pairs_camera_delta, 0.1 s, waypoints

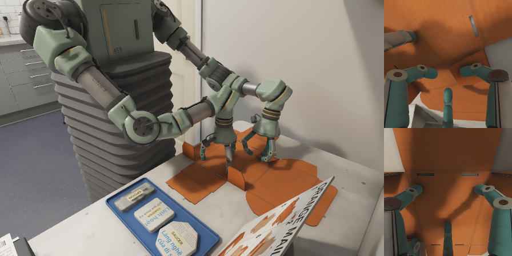R 108 117 853, 1 87 50, -27 -48 84, 112, tips 0 -64 147, 57 32 146, -54 31 146. L 243 106 844, -17 94 31, 68 -11 73, 46, tips 0 34 136, 25 -15 133, -26 -15 133. Base. Camera 538, -1 -87 -49

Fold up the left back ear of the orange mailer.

R: position x=-2 y=+8 z=+3 rotation rx=-0.5 ry=+0.2 rz=-0.1 grip=+2 thumb thumb_x=+0 thumb_y=-1 thumb_z=+0 index index_x=-1 index_y=+0 index_z=+1 middle middle_x=-2 middle_y=+1 middle_z=+0 | L: position x=-5 y=-5 z=-1 rotation rx=-0.5 ry=-0.1 rz=+0.5 grip=-1 thumb thumb_x=+0 thumb_y=-3 thumb_z=-3 index index_x=+0 index_y=+0 index_z=+0 middle middle_x=+0 middle_y=+0 middle_z=+0 | base forward=+0 left=+0 turn_left=+0.0
